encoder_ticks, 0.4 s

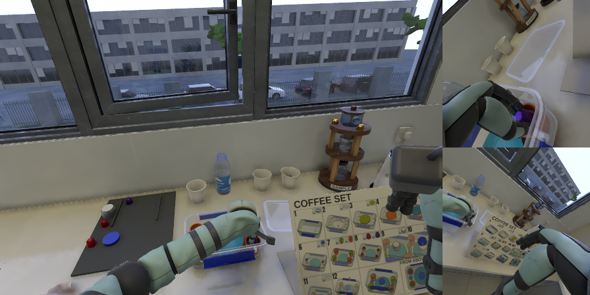R joints 150 66 -94 126 133 -94 117, 363 -79 1212, 0 -1 -100, 100 0 0, 81, tips 13 -10 103, 18 89 104, 3 90 105. L joints 54 27 -38 74 45 -81 66, 642 151 820, 1 2 -100, -100 -2 -2, 22, tips 12 -21 105, 18 -54 106, 3 -55 105. Torso joints 237. Base. Camera 153 36 1394, 83 36 -43, 38 -92 -5
3758,2799,981,3484,3558,979,3380,81,13,-10,103,18,89,104,3,90,105,2663,2361,1617,2886,2565,1127,2803,22,12,-21,105,18,-54,106,3,-55,105,237,0,0,2048

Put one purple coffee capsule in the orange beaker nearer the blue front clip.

3758,2799,981,3484,3558,979,3380,81,13,-10,103,18,89,104,3,90,105,2663,2361,1617,2886,2565,1127,2803,22,12,-20,105,18,-56,106,3,-56,105,237,0,0,2048
